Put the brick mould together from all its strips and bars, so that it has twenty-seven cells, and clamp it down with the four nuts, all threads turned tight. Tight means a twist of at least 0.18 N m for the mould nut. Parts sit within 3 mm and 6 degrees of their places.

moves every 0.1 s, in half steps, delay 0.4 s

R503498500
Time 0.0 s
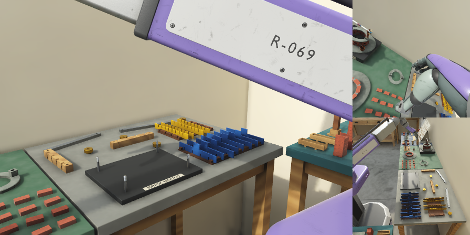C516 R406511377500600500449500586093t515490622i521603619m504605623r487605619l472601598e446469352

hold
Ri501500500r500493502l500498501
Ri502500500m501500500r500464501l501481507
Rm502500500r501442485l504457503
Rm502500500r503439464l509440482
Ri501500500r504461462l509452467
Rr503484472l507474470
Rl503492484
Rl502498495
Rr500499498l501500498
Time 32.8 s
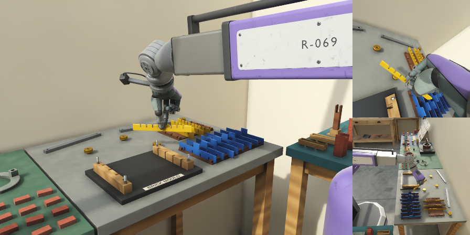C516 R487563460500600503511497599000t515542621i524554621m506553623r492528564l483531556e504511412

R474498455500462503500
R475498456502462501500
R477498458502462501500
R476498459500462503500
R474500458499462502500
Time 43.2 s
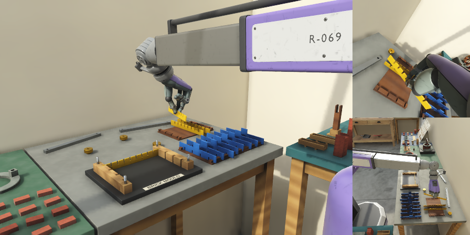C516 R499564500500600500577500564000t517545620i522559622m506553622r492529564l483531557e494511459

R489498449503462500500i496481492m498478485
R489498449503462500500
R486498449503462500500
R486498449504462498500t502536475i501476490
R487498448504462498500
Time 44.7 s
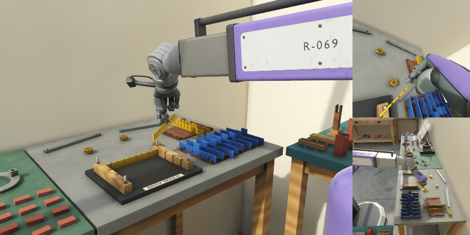C516 R488563465501600510492490599000t501558612i521544617m507555623r492529564l483531557e508513415

R491500456503466502500t517506499i502511505m498486493r499501504l500500506
R495498474502480501500t520523485i500497499m496476486r499501502l500500505
Rt521530478i497485493m496473483r500500498l501500501
Rt519523485i499491496m496476486l501500496
Rt517513492i501503501m497482491r500500496
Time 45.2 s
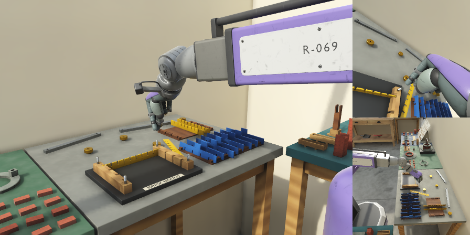C516 R484563453497599512462488592000t500557614i520540615m507555624r492529565l483531557e515513404

R503498500500500500500t514487506i504520508m499497500r500500496l500500496
Rt514485506m500498501r499500500l501500503
Rt514490504i502512504m501497500r500500505l500500508
Rt511497501i501502501m500495499
Rt503501499i500502501
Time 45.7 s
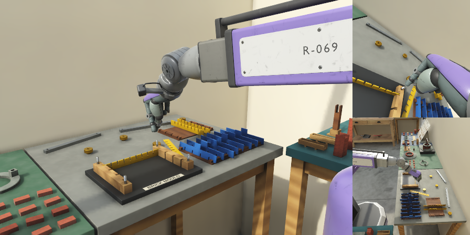C516 R483563450496599513454487588000t500556614i520540615m507555624r492529565l483531557e517514402

Rt501489503i500514503m499492495r499501501
Rt498470504i498530502m498485484r499501502l501501502
Rt498455502i496536499m498483472r499501503l500501504
Rt501457499i494530497m500490469r500501503l500501506
Rt503474497i495520495m502498482r500501503l500501506
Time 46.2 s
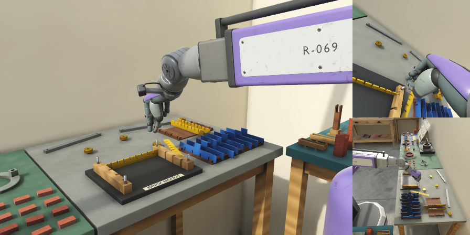C516 R483563450496599513454487588000t513544619i524555621m508554626r492529570l482530563e517513402

Rt503487498i496511497m501501493r500501503l500501504
Rm500501497
Rm500500496r500500501
Ri499501499m500500496
R502498501500504500500t500507500i499497501
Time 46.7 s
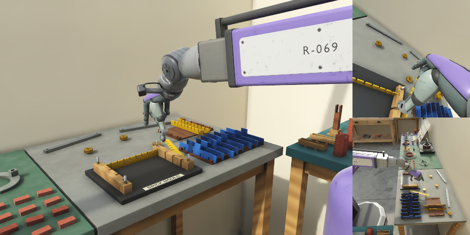C516 R483563450496599513454487588057t513494622i518598621m506536593r492531575l482531568e517513402

R503498502500510500500t501511501i500493502m499500498
R506498505500518500500t501513501i500491503
R508498509497526500500t500511497i500490501
R509500512497532500500t500511490i500491497
R510500513497536500500t500509488i500491491
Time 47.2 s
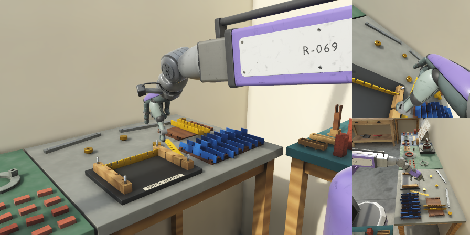C516 R483563450496599513455487588063t515491621i515602619m507537588r491532578l482532570e517513402

R510500513498538499500t500508488i500491486
R510500513498538499500t501509492i501490487
R510500513497538500500t501510494i501490492
R510500513497538500500t502510497i502490497
R510500513496536499500t501504498i501492499
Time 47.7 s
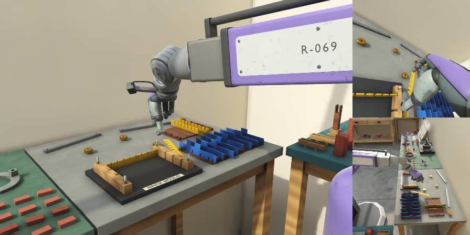C516 R485564452499599511481489598034t515512612i515585616m506537587r491532578l482532570e512513402

R510500513496536499500t501504499
R512500514497538500500t500502499i500497499m500499500
R512500514497538500500t500509497i501490496m501498496r500499497l501500498
R513498512497538500500t500501500i500499500m501500500r500499500l501501501
R513498512497538500500t500503499i500496499m500501500r500500499l501500500
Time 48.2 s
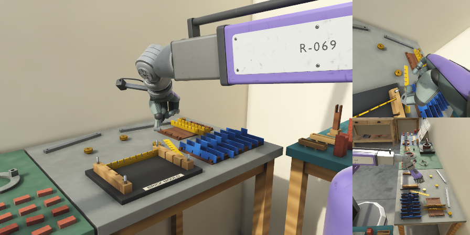C516 R487564456502600508514492599015t517524604i517571605m506537587r491532578l482532570e504513405

R510500513497538500500t500497501i499504502m500501502r500500501l500500502
R510500513499538502500l500500501
R512500514499538502500t500497501m500500501
R512498514499538502500
R512498514496536502500i500501500
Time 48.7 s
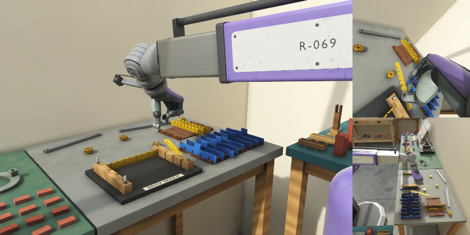C516 R490564459504600505544494590008t517528603i518566604m507536585r492531577l482532570e497513412

R512500511498536503500
R513500512499538502500
R512500514499538502500
R512500514498538503500
R513500512498538503500
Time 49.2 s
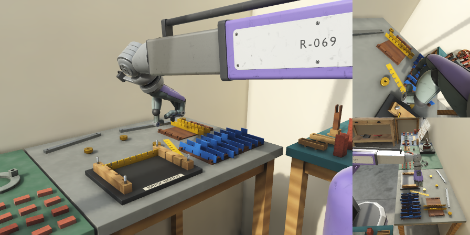C516 R492565462503600502572497570011t517526604i517569605m507536587r492531578l482532570e491513421

R510514510499532502500
R508540506499520502500
R505552504500512500500
R504544501
R503528500
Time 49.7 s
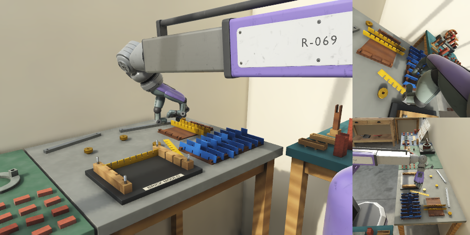C516 R495565466501600500591499541012t517526604i517569605m507536587r492531578l482532570e488512432

R503512500
hold
hold
hold
B504500500
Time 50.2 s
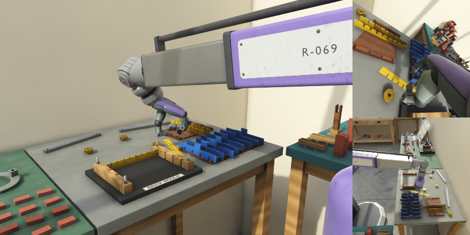C516 R496576467501600500595500531012t517526604i517569605m507536587r492531578l482532570e487521436

B515500500
B527500500
B532500500
R500502503 B527500500
B514500500
hold
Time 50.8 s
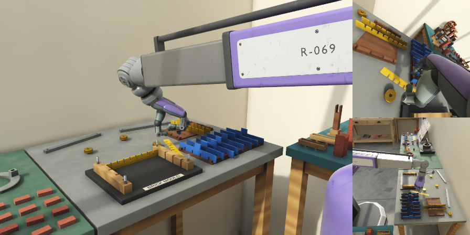C516 R495575468500600500595500531012t517526604i517569605m507536587r492531578l482532570e486522438

hold
hold
hold
hold
hold
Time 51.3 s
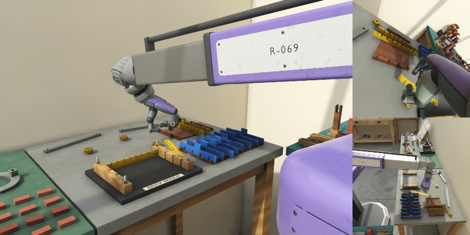C516 R489576478501600500595500531012t517526604i517569605m507536587r492531578l482532570e480522447

hold
R505506506
R509516514
R511524516
R509528514500500503500
R507528508
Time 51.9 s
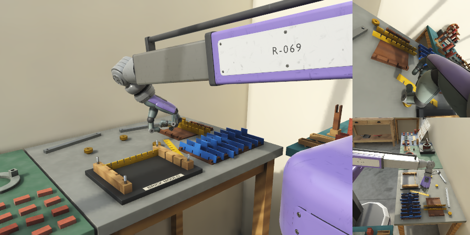C516 R489576478501600500595500531012t517526604i517569605m507536587r492531578l482532570e480522447

R503524502
R501520498
R501514498
hold
hold
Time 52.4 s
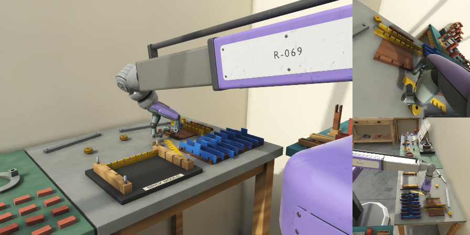C516 R491582481499600500595501531012t517526604i517569605m507536587r492531578l482532570e482527450

Rt500502500i500499500
Rt500505500i500496500
hold
Ri500496500
Rt500502500i500496500
Ri500496500
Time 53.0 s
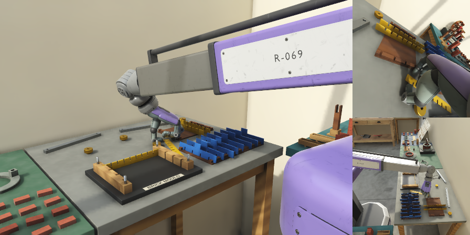C516 R491586481500600500595500531011t517526604i518569605m507536587r492531578l482532570e482530450

Rt500502500i500496500
Rt500503500i501496500
Rt500503500i501496499
R503500500t500498500i500498500
Rt500501498i500498498m500500499r500500499l501500500
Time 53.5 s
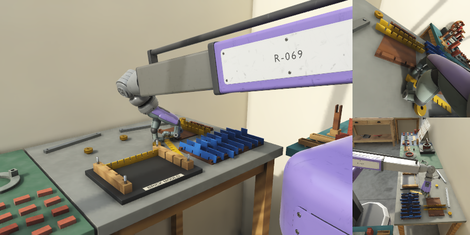C516 R491586481500600500595501531003t517532604i518563604m507536587r492531578l482532570e482530450

Rt501504497i501496498m500498496r500499496l501500497
Ri501497499l502499496
Rm500498496r500499496
Ri500496498m500498496r500499496l502499496
Rm500498496r500499496l501499496
Rm500499496r500499496
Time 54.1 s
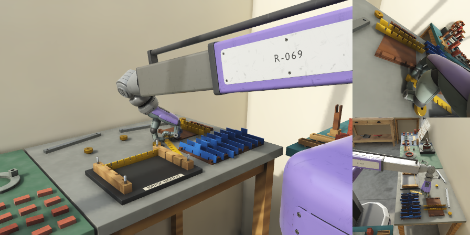C516 R491586481499600500595501531001t518532604i519561604m507535584r492531576l482532568e482530450

Rm500499496r500499496l501500497
Rm500499496r500499496
hold
Rm500500497r500500496l500501499
hold
hold
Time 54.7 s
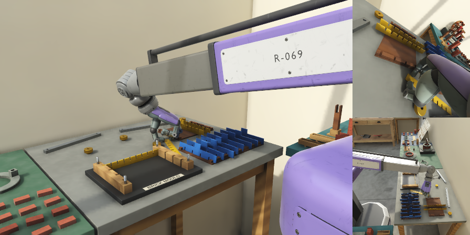C516 R491586481499600500595501531000t518533604i518561604m507532577r492529570l483530561e482530450

hold
hold
Rm500500499r500500497l501500500
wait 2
R496496505500498500500
R492494511500494500500
R484494518500492500500
R479496522500490500500
R475498524500488500500
R478498523502488501500
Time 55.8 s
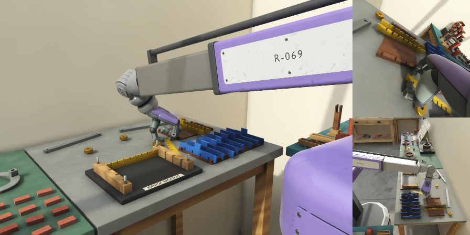C516 R491586481500600500595500532000t518533604i518561604m507532573r492529566l483531558e481530450

R479498522502488501500
R478498523500488500500
R476498522500488500500t498503498r499501498
R474498521502488501500
R474498518502488501500
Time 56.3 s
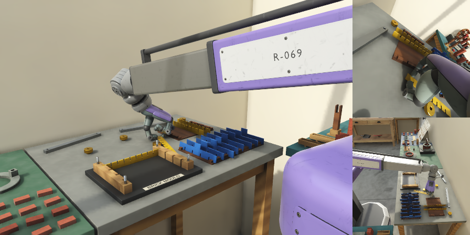C516 R485585487500600500591500540000t519533604i518561605m507532573r492529566l483531558e477530454

R474498518500488500500
R475496516500488500500
R478496513502490501500t500502498i501496498r500500499l500500501
R488498506t500501499i500499499l500500501
R499500502t500499500i500501500r499500500l501500500
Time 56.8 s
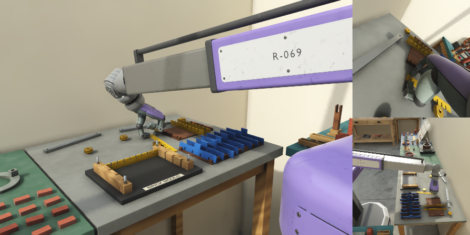C516 R477585493500600500586500551000t517534604i518562605m507532573r492529566l483531558e472530457

R503500500r499500500l501500500
Rt500498500i500501500r500500499
Rt500496500i499504501m500500504r500500503l500500502
Rt500493501i499507501m500502507r500500506l500501508
Rm500501506r500499506l500501508
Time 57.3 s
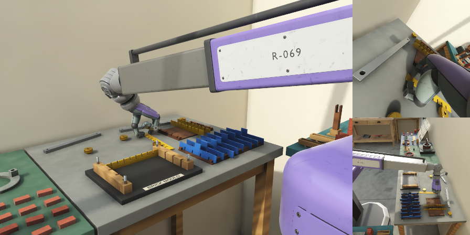C516 R473585496500600500583500556000t517534604i518562605m507532573r492529566l483531558e469530458

R503496500t500496500r500500505l500501504
R503486500i500502500m500501503r500501503l500501502
R504474498m499503507r500501503l500501502
R510468487r499502504l500501505
R518470476m500501503
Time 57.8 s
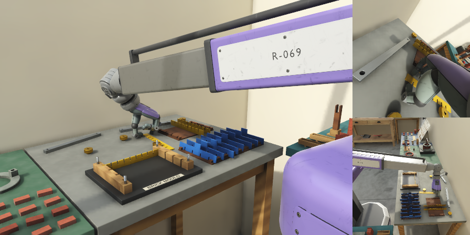C516 R473585496500600500583500556010t517526605i517569605m507533579r492529573l482531565e469530458

R526480465m500501502
R531490456
R533496452l500500501
R534496455
R528496463
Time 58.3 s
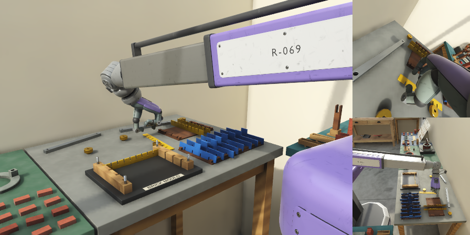C516 R475580493500600500583500556013t517525604i518570606m506536586r491531578l482532569e470526456

R519496474
R511498486
R506498492
hold
hold
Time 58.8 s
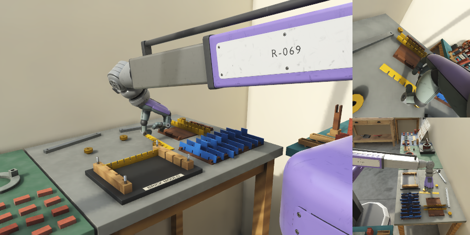C516 R483579482500600501583500556013t517525604i518570606m506536587r491531578l482532570e478524445

hold
R504508501
R504520501
R502526501498502499500
R502524501
R503518500
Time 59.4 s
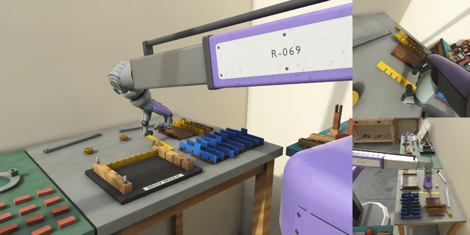C516 R483579480500600500583500556013t517525604i518570606m506536587r491531578l482532570e479524443

R504512498
hold
R501500498
Rt500502500i500498500
Rt500505500i500495500
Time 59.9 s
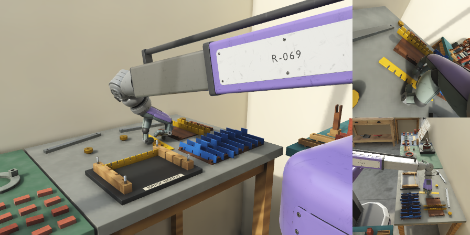C516 R484585481500600500583500555013t517525604i518570606m506536587r491531578l482532570e479529444

hold
Rt500504500i500495500
Ri501495500
Ri501495499
Rt500502500i501495499
Rt500503500i500495499
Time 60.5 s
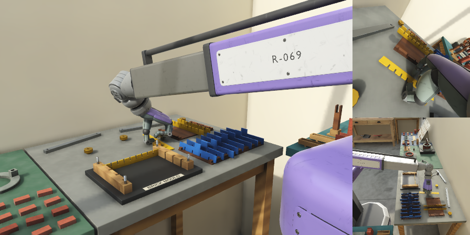C516 R484586481500600500583500555008t517529604i518567605m506536587r491531578l482532570e479530444

Rt500504500i500495499
Rt500500499i500499500
Rt501503498i501497498m500499498r500499497l501500499
Rt501504497i501496497m500498496r501499496l501499496
Rt500505497i501495497m500498496l502499496
Rm500498496r500499496l502499496
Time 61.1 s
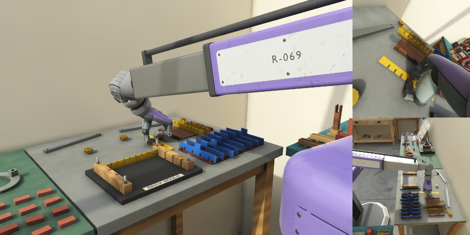C516 R483586481500600500583500555001t517532605i519560605m506536587r491531578l482532570e479530444

Rm500498496r500499496l501499496
Rm500499496r500499496l501499496
Rm500499496r500499496l501500497
Rm501499496r500499496l501500498
Rm501499496r500499496l500500498
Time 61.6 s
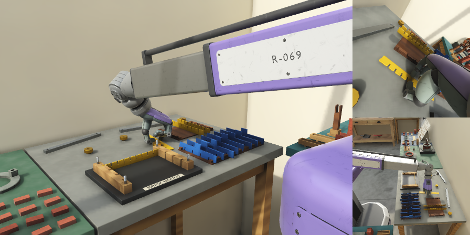C516 R483586481500600500583500555000t518533605i519560604m506535583r492530575l483531566e479530444

hold
Rm500500497r500500497l500501499
hold
hold
Rm500500499r500500497
hold
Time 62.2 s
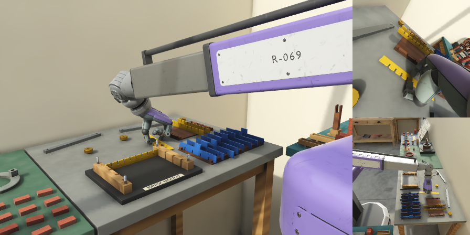C516 R483586481500600500583500555000t518533605i519561604m507532575r492528568l483530559e479530444

R503492500
R503486500
R503480500
R503476500
R503470500
R503462500
R501454498
